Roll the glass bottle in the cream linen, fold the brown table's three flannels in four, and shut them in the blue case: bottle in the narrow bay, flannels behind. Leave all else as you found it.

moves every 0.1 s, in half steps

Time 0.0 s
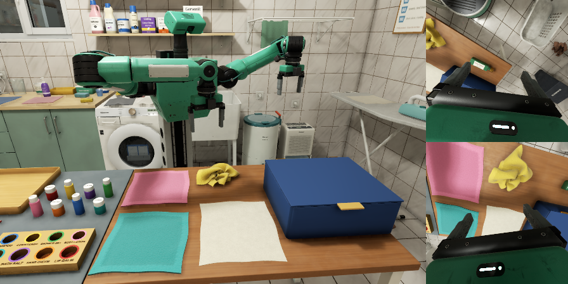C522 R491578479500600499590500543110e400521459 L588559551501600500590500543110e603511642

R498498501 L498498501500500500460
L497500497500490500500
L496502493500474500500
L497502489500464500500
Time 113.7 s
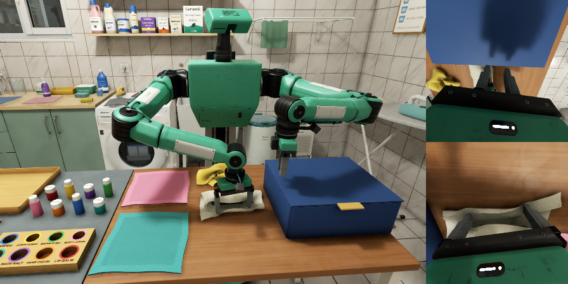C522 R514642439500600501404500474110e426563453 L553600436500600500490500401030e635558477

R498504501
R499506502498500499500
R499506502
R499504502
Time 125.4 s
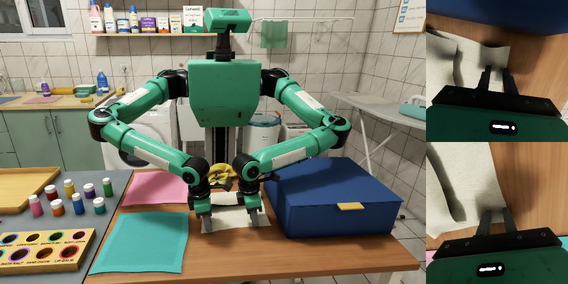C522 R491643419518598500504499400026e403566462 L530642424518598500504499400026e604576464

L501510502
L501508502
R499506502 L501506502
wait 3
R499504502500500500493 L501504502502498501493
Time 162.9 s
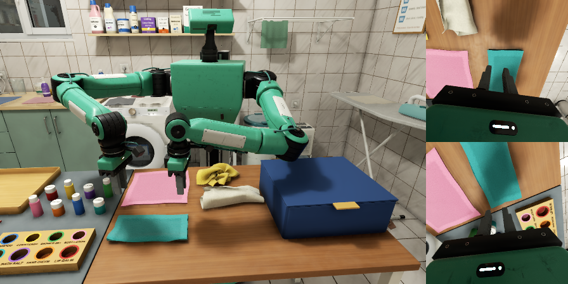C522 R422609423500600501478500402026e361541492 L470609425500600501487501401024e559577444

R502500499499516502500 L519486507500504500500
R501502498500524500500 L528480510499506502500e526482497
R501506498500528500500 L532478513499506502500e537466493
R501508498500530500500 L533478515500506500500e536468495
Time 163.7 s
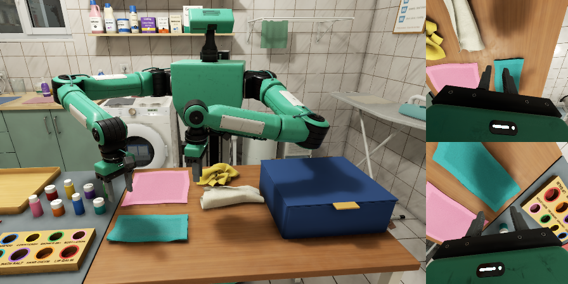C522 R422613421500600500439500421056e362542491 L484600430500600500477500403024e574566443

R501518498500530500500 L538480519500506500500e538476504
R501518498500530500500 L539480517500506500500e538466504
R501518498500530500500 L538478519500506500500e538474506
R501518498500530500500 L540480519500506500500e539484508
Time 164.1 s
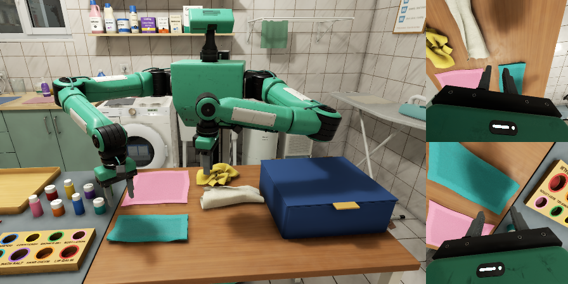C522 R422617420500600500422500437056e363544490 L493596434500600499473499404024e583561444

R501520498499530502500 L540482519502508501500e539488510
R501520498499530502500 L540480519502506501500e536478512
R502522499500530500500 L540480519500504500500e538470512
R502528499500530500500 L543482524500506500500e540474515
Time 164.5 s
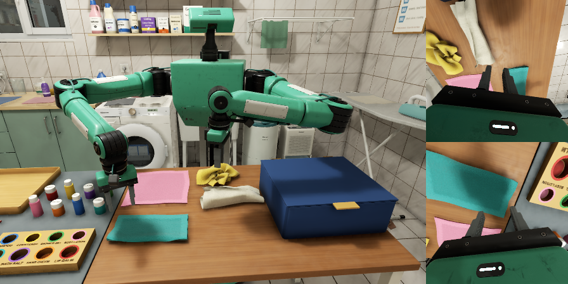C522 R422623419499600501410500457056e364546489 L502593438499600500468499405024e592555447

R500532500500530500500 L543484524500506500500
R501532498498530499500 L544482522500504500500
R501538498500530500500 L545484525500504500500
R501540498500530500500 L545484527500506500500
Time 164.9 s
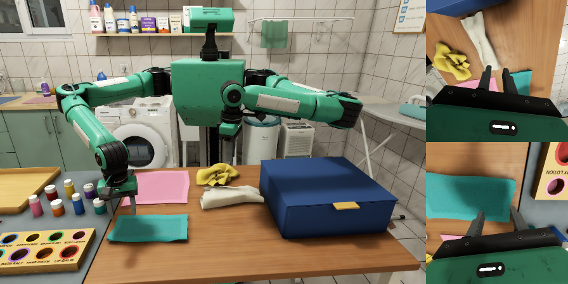C522 R422631418500600501402500479056e366550487 L512589443499600499465499406024e602553451

R502540499500530500500 L547484527
R502530501500524500500 L538486521502504499500
R500520500498516501500 L525490513
L510496509500502500500
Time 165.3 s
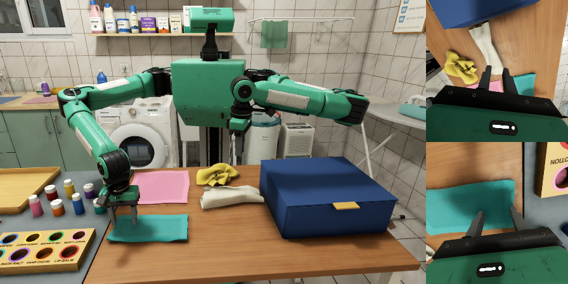C522 R422637418499600500400499495056e367554487 L519587447500600500462500407024e609552455

R499502502500502500500
L499498502
hold
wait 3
R498496501
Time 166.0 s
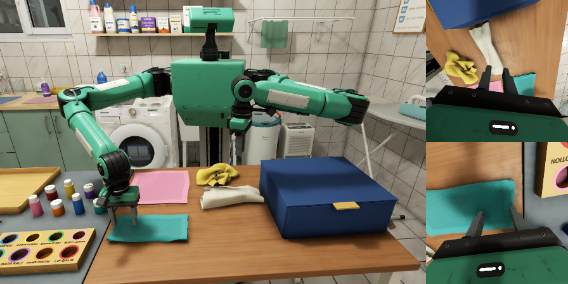C522 R422637418499600500400499495056e367554486 L519587447499600500462500408024e610552456

hold
hold
hold
R501504502
R503516503
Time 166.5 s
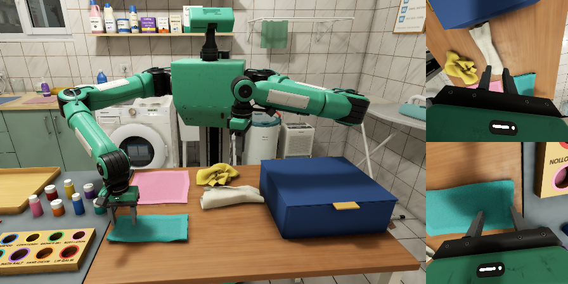C522 R422638418499600500400499495056e367554487 L519587447499600500462500408024e610552456

R503524503
R503526503
R503522503
R501514502
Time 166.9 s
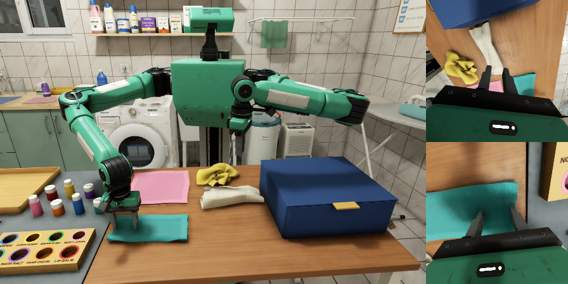C522 R422642418499600500400499496056e368557486 L519587447499600500462500408024e610552456

R501510502
R501508502
R501506502
hold
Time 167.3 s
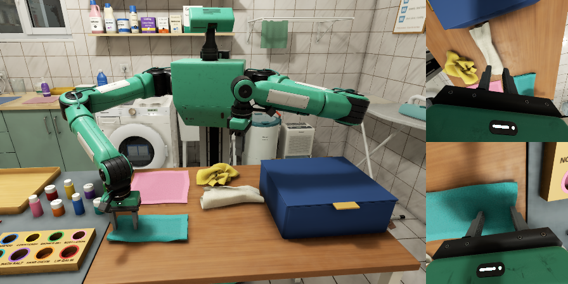C522 R422642418499600500400499496056e368557486 L519587447499600500462500408024e610552456

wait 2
R501506502500500500493
R501504502
R501504502500500500493
hold
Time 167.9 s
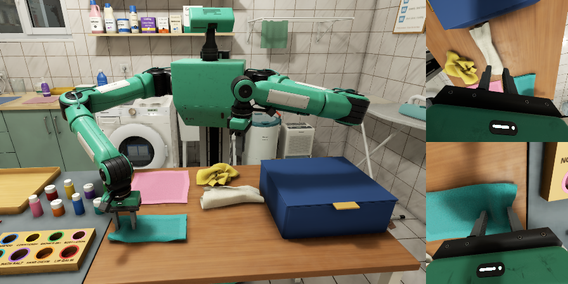C522 R423642417499600500400499496042e368557486 L519587447499600500462500408024e610552456

R499506504500500500493
hold
R499504504500500500493
hold
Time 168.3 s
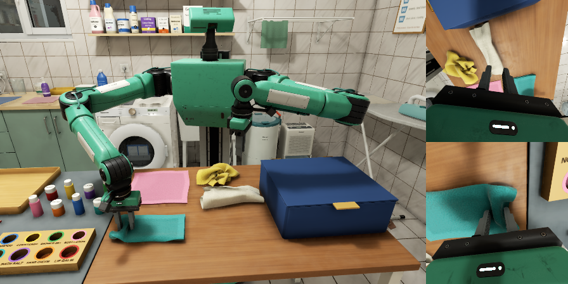C522 R423642418499600500400500496029e368557486 L519587447499600500462500408024e610552456

R499506504500500500493
hold
R499506504500500500493
hold
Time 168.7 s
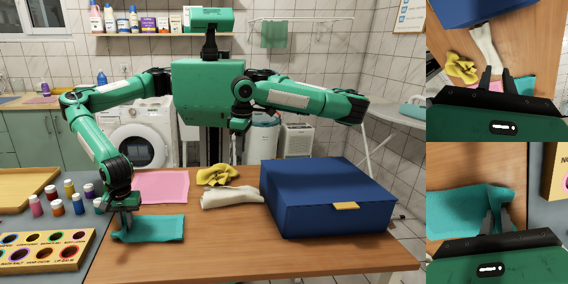C522 R423642418500600500400500496017e368557486 L519587447499600500462500408024e610552456

R499504502502500501494
hold
R499506502500500500495
hold
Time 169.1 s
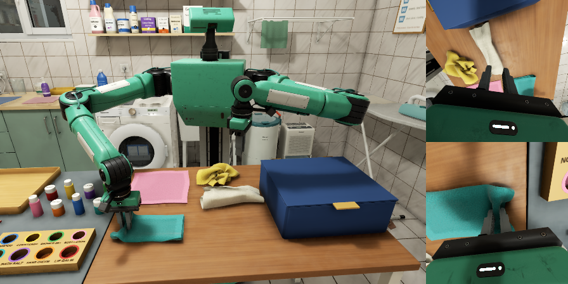C522 R423642418499600501400499496012e368557486 L519587447499600500462500408024e610552456

hold
hold
R499504504500500500496
hold
R501506502
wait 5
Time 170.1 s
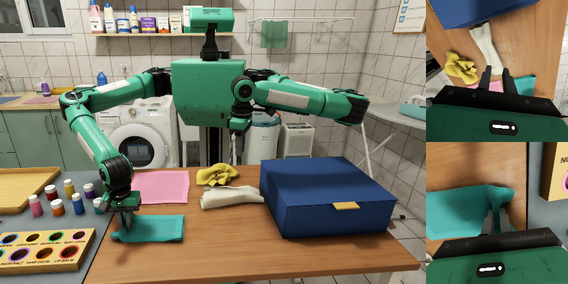C522 R423642418499600500400499496012e368557486 L519587447499600500462500408024e610552456

R503496503
R505486503499500502500
R510476503
R516468502499500504504
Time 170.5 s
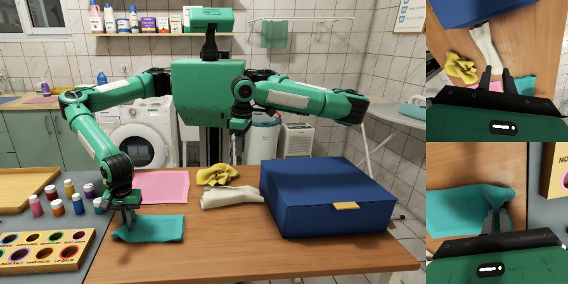C522 R424639418499600500400499496011e368555486 L519587446500600500462500408024e610552456

R518464501500500508500
R520466501499500512500
R524472502499500512500
R527476501498500514500
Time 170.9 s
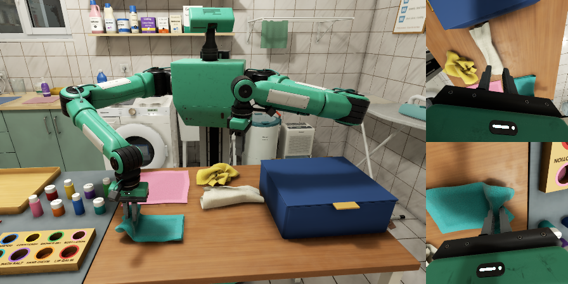C522 R429633418491600500401491496011e372551482 L519587447499600500462500408024e610552456

R527480501500500516500
R529484501499500518500
R531486502499500518500
R532488503499500518500
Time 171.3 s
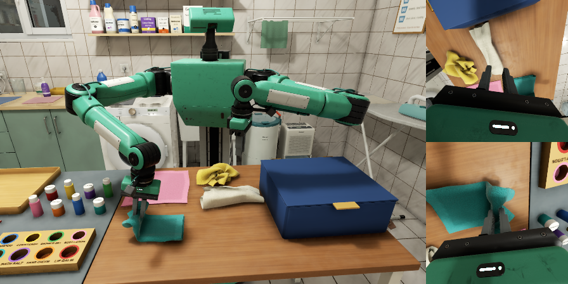C522 R435629418478598499403478496011e381547476 L519587447500600500462500408024e610552456

R532494503499500518500
R532498503499500518500
R531502502499500518500
R531506502499500518500
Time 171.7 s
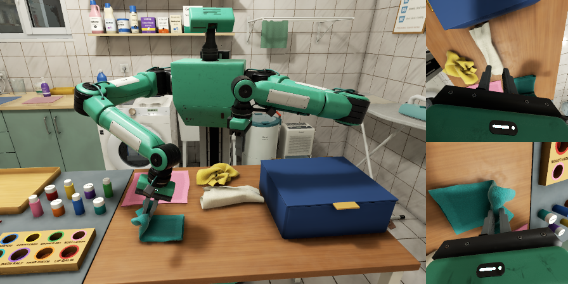C522 R442629417464593499407464496010e392546471 L519587447499600500462500408024e610552456

R531508502499500518504
R531510502497498518500
R530514504498498516500
R526516503498500514500
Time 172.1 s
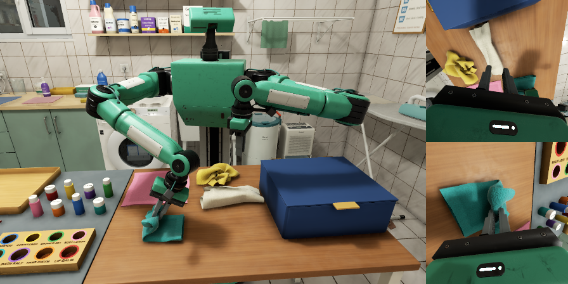C522 R449631418452588498412452496009e404548466 L519587447499600500462500408024e610552456

R522522502499500512500
R518526503500500508500
R512522503499500504500
R508514502499500502500
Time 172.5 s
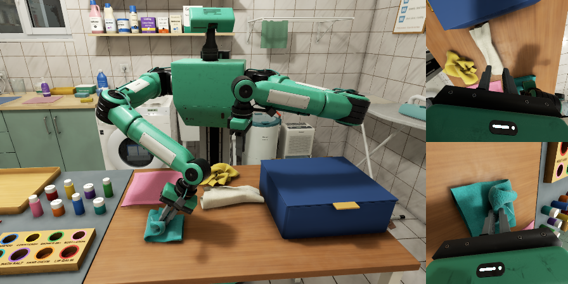C522 R454637417446584498416446496009e412552464 L519587447499600500462500408024e610552456

R503508503
hold
hold
hold
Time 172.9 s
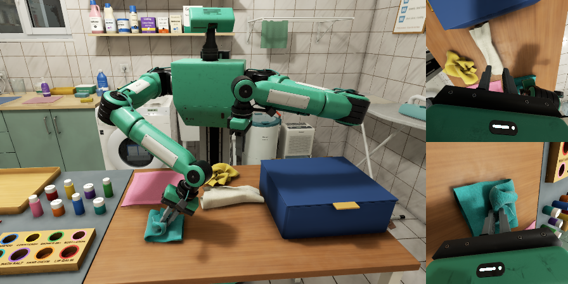C522 R454638418445584498416445496009e413553464 L519587447499600500462500408024e610552456

R499498502500500492521
R502494501500500484500
R504490499500500477500
R508490502501500471500
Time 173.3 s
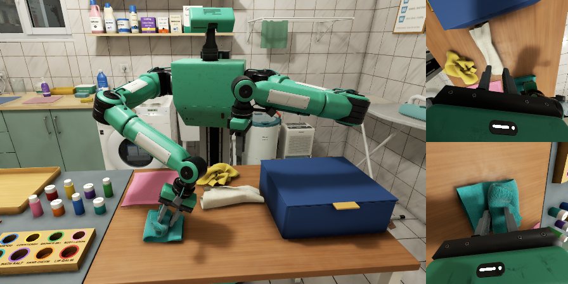C522 R455637417457590498410457496030e408552465 L519587447499600500462500408024e610552456

R515496504502500469500
R522498502500502471500
R529498501501502471500
R534498503502500469500e479514509
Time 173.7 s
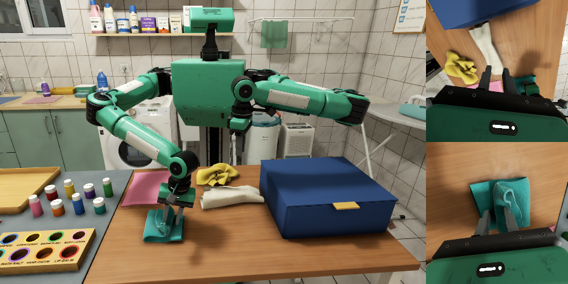C522 R461636417478598499402478496030e400554468 L519587447499600500462500408024e610552456

R538496504500500469500e481512507
R540492505501500471500
R532486504502500478500
R522478504500500484500
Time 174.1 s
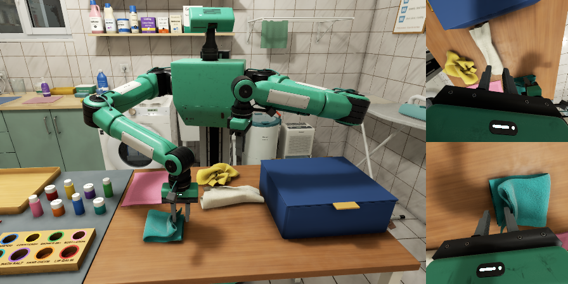C522 R469634418498600500400498496030e397556469 L519587447499600500462500408024e610552456

R512466503
R506456502
R499454502
R495458505
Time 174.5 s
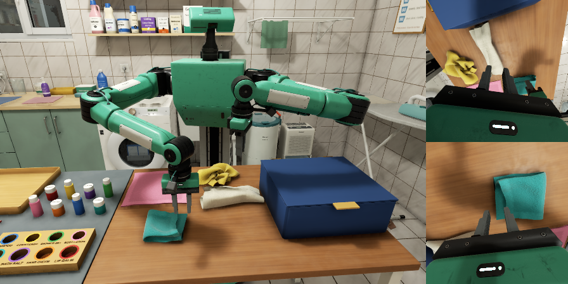C522 R470625418500600500400500496030e395553469 L519587447499600500462500408024e610552456

R488462507
R481462507
R475464510
R468466510
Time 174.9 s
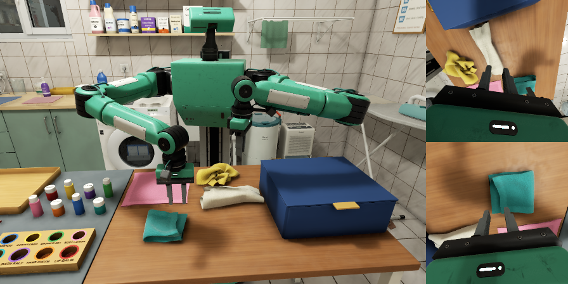C522 R466618419500600500400500496030e391548471 L519587447499600500462500408024e610552456

R473474509
R480484507
R490492506
hold
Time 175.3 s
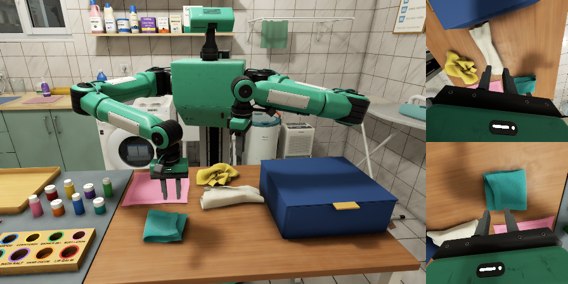C522 R462615420500600500400500496030e387546473 L519587447499600500462500408024e610552456

hold
hold
B497494504
B491483511
R495496505 B485471519
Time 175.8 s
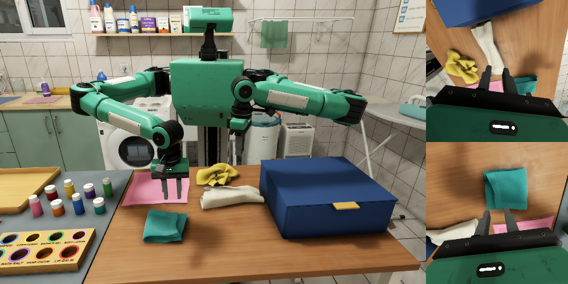C522 R462615422499600501400499493030e385546473 L518588450499600500464500407024e609552460

R492494508499500498500 B480461525
B476454530
B474448534
B473446536
